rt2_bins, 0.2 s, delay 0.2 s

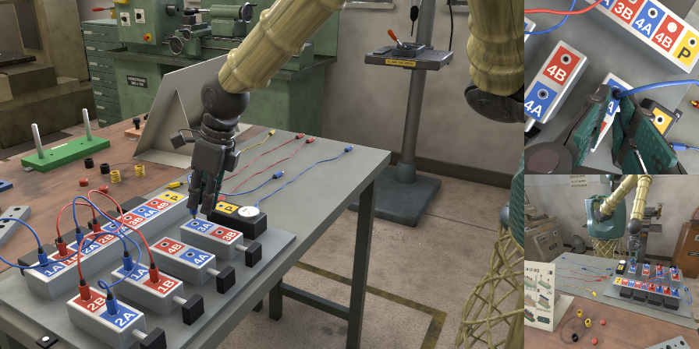R 622 -533 116, 15 -22 -97, -82 -58 1, 14. Camera 1036 171 548, -57 -71 -42, -77 63 -1

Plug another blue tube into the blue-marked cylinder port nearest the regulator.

0 127 127 124 128 128 128 238
